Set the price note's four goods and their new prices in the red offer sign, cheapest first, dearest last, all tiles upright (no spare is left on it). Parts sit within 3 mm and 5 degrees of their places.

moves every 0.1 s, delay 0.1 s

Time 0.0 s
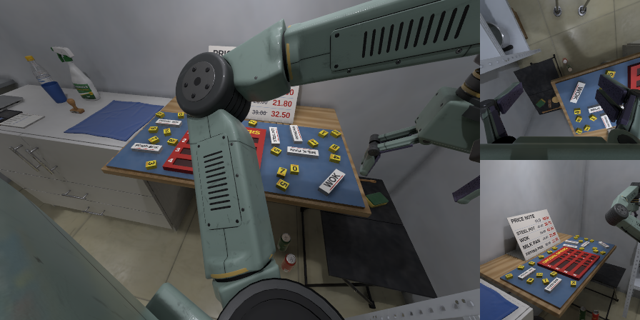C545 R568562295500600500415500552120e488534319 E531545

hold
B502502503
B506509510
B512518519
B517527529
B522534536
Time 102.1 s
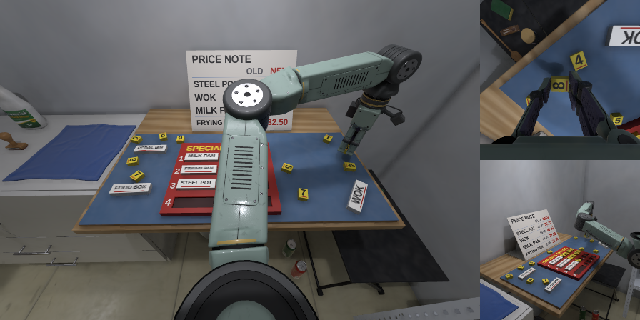C546 R585597358501600500442500418031e501550331 E504546

R438489478499488501500
R435496477499487501500
R435499477499487501500
R434500477498487500500
R435500477498487500500
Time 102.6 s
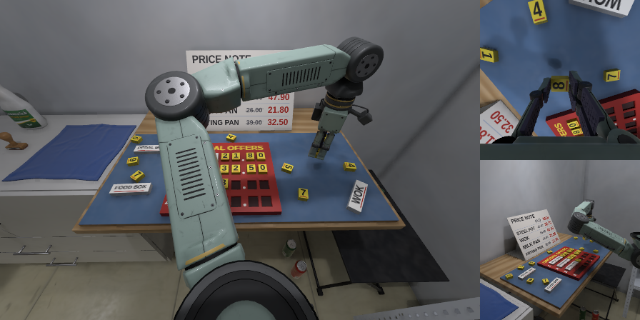C546 R550593346501600501464501407031e464544322 E504546

R435501477499487501500
R435500477499488501500
R434500477499488501500
R435501477499487501500
R435502477499487501500e452507445
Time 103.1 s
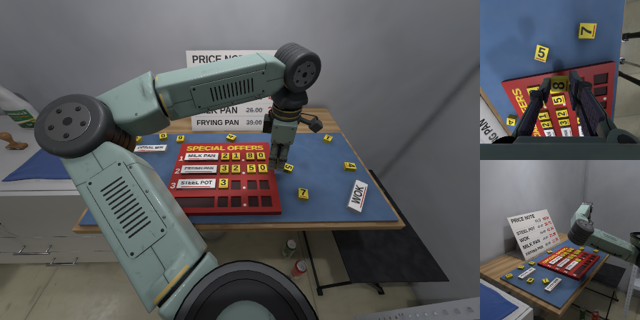C546 R517593335500600501485501401031e434546300 E504546

R440504478499488500500
R449506482499490500500
R465510488499493501500
R483514494
R496514499
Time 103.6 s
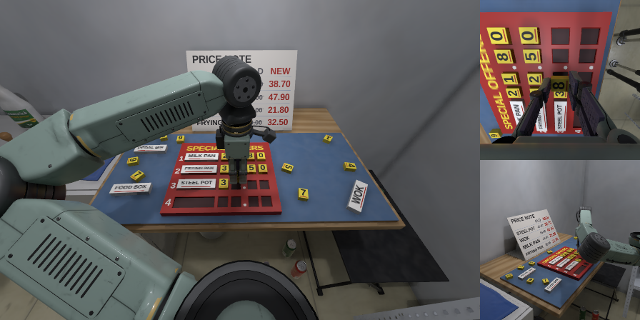C546 R495596327501600500500500400031e420551281 E504546

R500511500
R500506500
hold
hold
hold
R500504500
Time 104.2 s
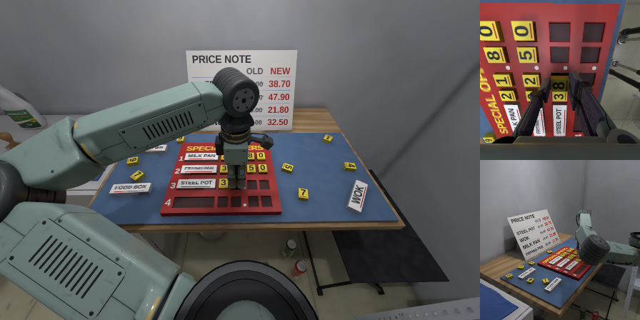C546 R495600327500600500500500400031e419553281 E504546

R500508501
R500510501
R500509500
R500507500
R500505500
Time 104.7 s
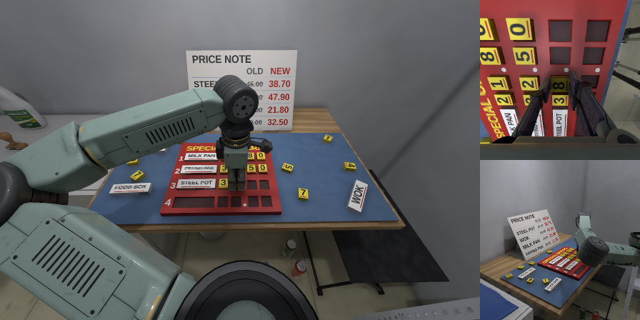C546 R495604327500600500500500400031e418555281 E504546

hold
hold
R500501500500499500510
R500501500500499500507
R500500500500500500500
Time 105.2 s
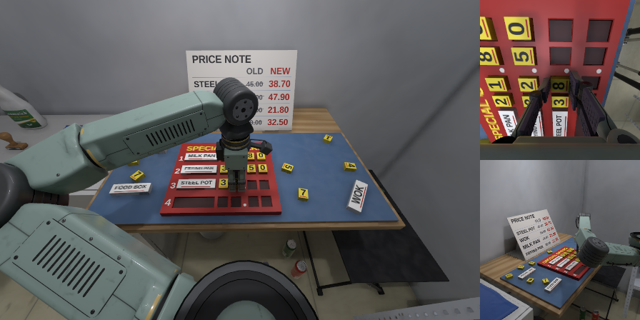C546 R495605327500600500501500400039e418555281 E504546

hold
R500499500
R500493500
R498485500500499500500
R487478502500493500500
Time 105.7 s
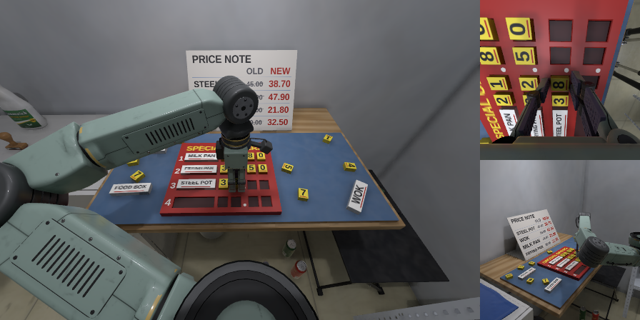C546 R495603327500600500500500400039e418555281 E504546

R472475504500487500500
R455479506500481500500
R446487508500479500500
R439494509500478500500
R439498509500478500500
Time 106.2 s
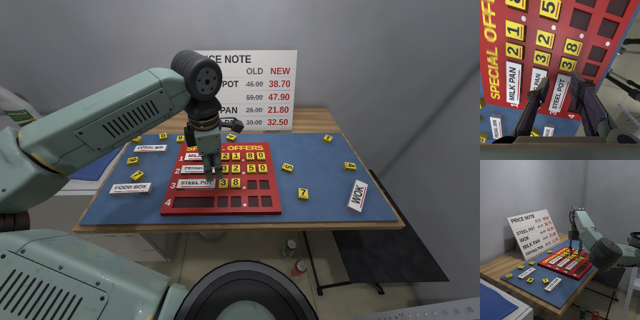C546 R473593331501600500532500405039e414553265 E504546

R439500509500478501500
R438500509500478501500
R438500509500478501500
R438501509500477501500
R439503509500478501500
